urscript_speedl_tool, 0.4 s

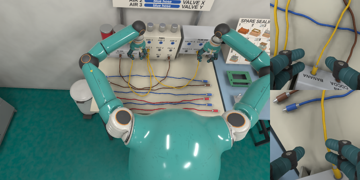R 452 818 709, 2 100 6, -94 0 34, 31, tips 0 -25 145, 12 24 147, -12 23 147. L 30 814 717, 0 100 7, -97 1 -25, 31, tips 0 25 145, 12 -24 147, -12 -24 147. Base. Camera 951, 2 86 51, 100 -2 0

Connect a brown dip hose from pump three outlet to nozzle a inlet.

speedl(in_tool([0.067, -0.047, 0.013, 0.03, 0.02, 0.72]), a=5) # right
rq_move(192) # right
set_thumb([0.000, 0.000, 0.000]) # right
set_index([0.000, 0.000, 0.000]) # right
set_middle([0.000, 0.000, 0.000]) # right
speedl(in_tool([0.048, 0.124, 0.017, -0.03, 0.01, -0.61]), a=5) # left
rq_move(192) # left
set_thumb([0.000, 0.000, 0.000]) # left
set_index([0.000, 0.000, 0.000]) # left
set_middle([0.000, 0.000, 0.000]) # left
set_base([0.000, 0.000, 0.000])
